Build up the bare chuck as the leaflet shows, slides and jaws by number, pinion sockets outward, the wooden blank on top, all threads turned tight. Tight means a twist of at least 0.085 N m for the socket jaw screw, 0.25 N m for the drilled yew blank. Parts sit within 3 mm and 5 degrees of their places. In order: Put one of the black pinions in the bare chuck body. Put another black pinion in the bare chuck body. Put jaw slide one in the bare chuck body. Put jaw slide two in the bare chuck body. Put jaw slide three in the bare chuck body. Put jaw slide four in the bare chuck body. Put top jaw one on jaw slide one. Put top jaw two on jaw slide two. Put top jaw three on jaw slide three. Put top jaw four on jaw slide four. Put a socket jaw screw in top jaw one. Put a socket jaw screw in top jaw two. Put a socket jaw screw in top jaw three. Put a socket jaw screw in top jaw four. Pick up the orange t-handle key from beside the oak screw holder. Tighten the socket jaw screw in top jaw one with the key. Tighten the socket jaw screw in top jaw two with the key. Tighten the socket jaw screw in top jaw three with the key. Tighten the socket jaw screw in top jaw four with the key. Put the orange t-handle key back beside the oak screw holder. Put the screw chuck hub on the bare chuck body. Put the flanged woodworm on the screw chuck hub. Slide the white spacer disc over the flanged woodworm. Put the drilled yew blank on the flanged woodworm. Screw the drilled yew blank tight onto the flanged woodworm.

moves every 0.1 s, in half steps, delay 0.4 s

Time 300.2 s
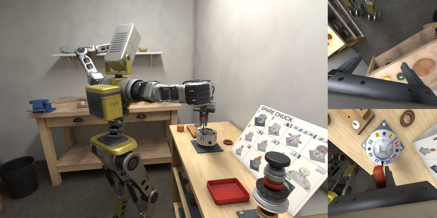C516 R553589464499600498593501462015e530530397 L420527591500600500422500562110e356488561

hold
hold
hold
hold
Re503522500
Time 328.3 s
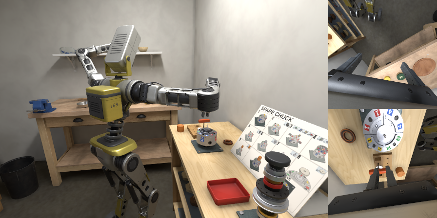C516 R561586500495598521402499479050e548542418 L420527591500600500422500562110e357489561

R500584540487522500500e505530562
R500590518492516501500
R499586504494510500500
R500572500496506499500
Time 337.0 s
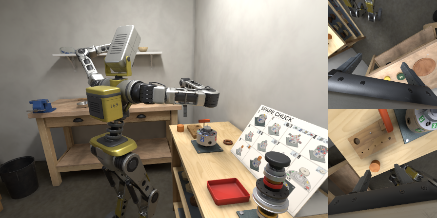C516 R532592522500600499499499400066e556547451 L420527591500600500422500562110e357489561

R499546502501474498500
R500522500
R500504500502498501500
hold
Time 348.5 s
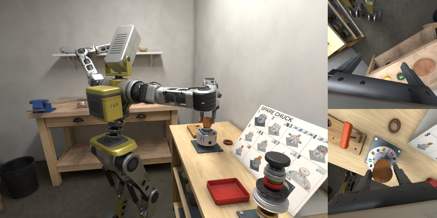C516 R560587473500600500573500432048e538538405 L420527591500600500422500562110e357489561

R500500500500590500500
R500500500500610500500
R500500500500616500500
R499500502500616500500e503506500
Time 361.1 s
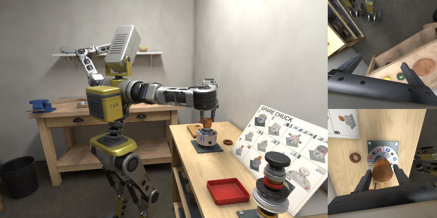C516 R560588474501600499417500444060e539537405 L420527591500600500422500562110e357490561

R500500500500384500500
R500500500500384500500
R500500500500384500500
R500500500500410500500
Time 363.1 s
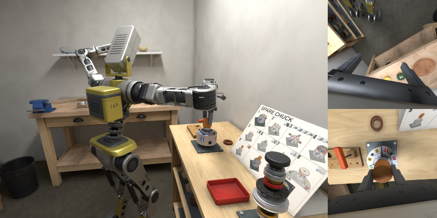C516 R560588473501600500506500400048e538536404 L420527591500600500422500562110e357490561

R499500502500616500500
R500500503500616500500
R500500503502616501500
R502500501502616501500
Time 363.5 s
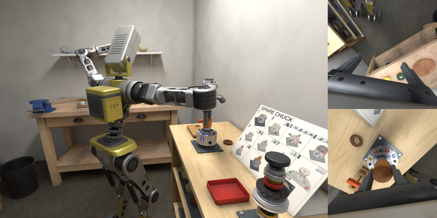C516 R560588473501600499438500422048e538536405 L420527591500600500422500562110e357490561

R502500501500616500500
R500500503500616500500
R500500503501616498500
R502500501501616498500
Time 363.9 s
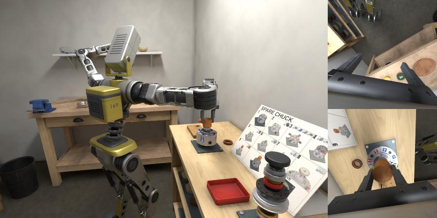C516 R560588473500600499400500495048e539536405 L420527591500600500422500562110e357490561

R502500501501616498500
R502500501500618500500e500504497
R502500501500618500500
R502500501501616498500
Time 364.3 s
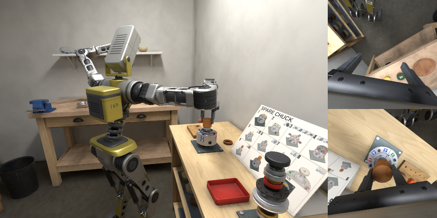C516 R560589473499600499430500571048e539536405 L420526591500600500422500562110e357490561

R502500501501616498500
R502500501501616498500
R502500501500616500500
R502500501498616499500
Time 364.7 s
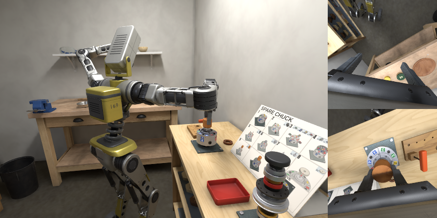C516 R560589473498600500517501598048e539536405 L420527591500600500422500562110e357490561

R500500500500616497500
R500500500500608497500
R501500498501570498500
R503500500500528500500
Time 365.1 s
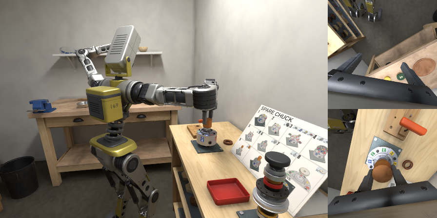C516 R560589473498600500579501561048e538536405 L420527591500600500422500562110e357490561

hold
hold
R500500500500500500512
hold
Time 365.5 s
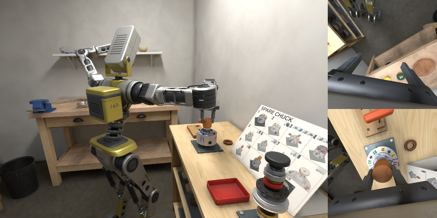C516 R560589473499600501600501503048e538535404 L420527591500600500422500562110e357490561

hold
hold
R500500500501492498500
R500500500501452498500
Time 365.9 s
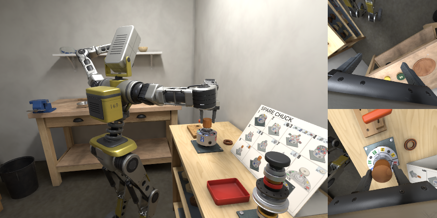C516 R560589473499600501600501503060e538535404 L420527591500600500422500562110e357490561

R500500500500410500500e504508501
R500500500500388500500
R502500501500384500500
R500502500500384500500
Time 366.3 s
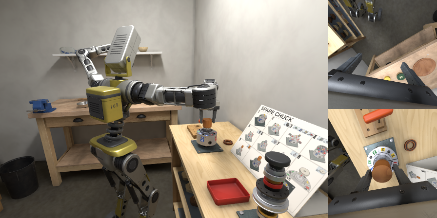C516 R560589473500600501600500508060e538535404 L420527591500600500422500562110e357490561

R500500500500384500500
R500500500500384500500
R500500500500384500500
R500500500500384500500
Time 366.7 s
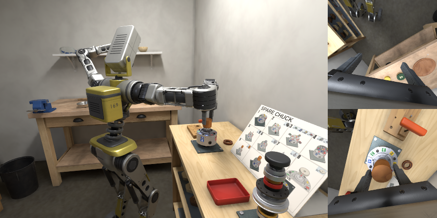C516 R560589474499600501563500577060e538536405 L420527591500600500422500562110e357490561

R500500500500384500500
R499500502500384500500
R499500502500384500500
R500500500500384500500
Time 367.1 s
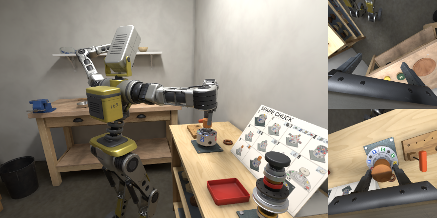C516 R560589473499600500474500596060e539536405 L420527591500600500422500562110e357490561

R500500500500384500500
R498500499500384500500
R498500499500384500500
R500500500500384500500
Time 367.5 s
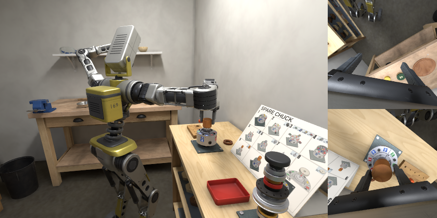C516 R560589474499600499416500553060e539536405 L420527591500600500422500562110e357490561

R500500500500384500500e503506500
R500500500500384500500
R500500500500384500500
R501500498500384500500
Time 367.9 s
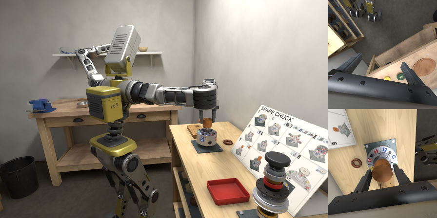C516 R560589474500600499407500462060e539536405 L420527591500600500422500562110e357490561

R501500498502384501500
R500500500502384501500
R500500500500384500500
R500500500500384500500
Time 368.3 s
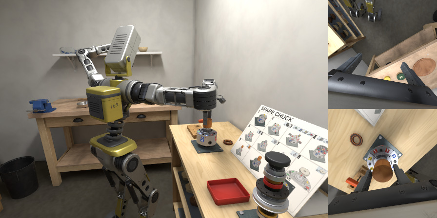C516 R560589473501600499467500406060e538536405 L420527591500600500422500562110e357490561

R500500500500392500500
R501500498500432500500
R501500498500474500500
R500500500
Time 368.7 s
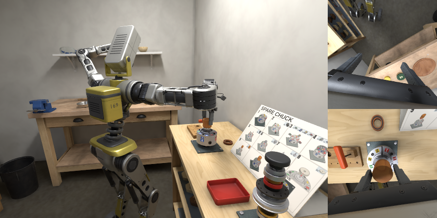C516 R560589473500600500539500408060e538536404 L420527591500600500422500562110e357490561

hold
R500500500500500500460
R500500500500500500460
R500500500500500500460
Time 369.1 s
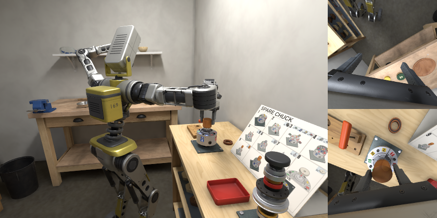C516 R560589473500600500573500432060e538536404 L420527591500600500422500562110e357490561

R500500500500500500490
R500500500500508500490
R500500500500548500490
R500500500500590500500
R500500500500612500500
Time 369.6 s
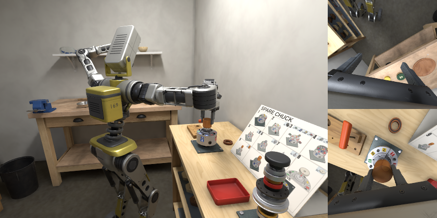C516 R560589473500600500573500432048e538536404 L420527591500600500422500562110e357490561

R500500500500616500500
R499500502498616499500
R499500502498616499500
R499500502500616500500e504508501
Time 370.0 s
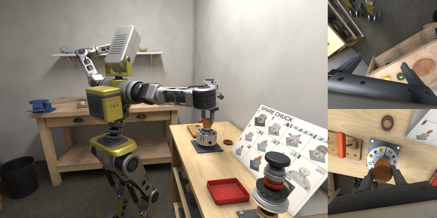C516 R560589473500600500537500407048e538536404 L420527591500600500422500562110e357490561

R499500502500616500500
R499500502500616500500
R499500502500616500500
R500500503502616501500
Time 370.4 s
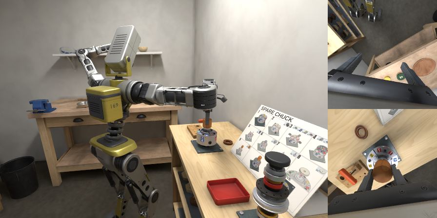C516 R560589473501600499455500411048e538536405 L420527591500600500422500562110e357490561

R500500503502616501500
R500500503500616500500
R500500503500616500500
R502500501501616498500
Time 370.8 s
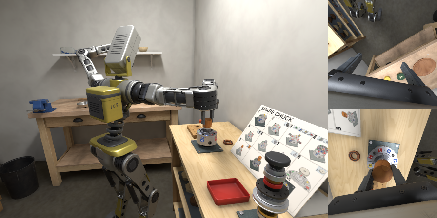C516 R560589473500600498407500464048e539537405 L420527591500600500422500562110e357490561

R502500501501616498500
R502500501501616498500
R502500501501618498500
R502500501501618498500
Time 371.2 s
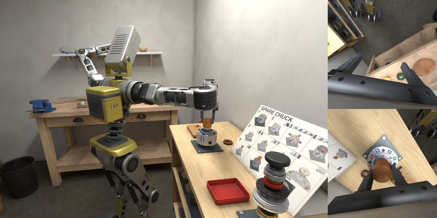C516 R560589473499600498411500546048e539537406 L420527591500600500422500562110e357490561

R502500501500616500500
R502500501500616500500
R502500501501616498500e500504497
R502502501500616497500
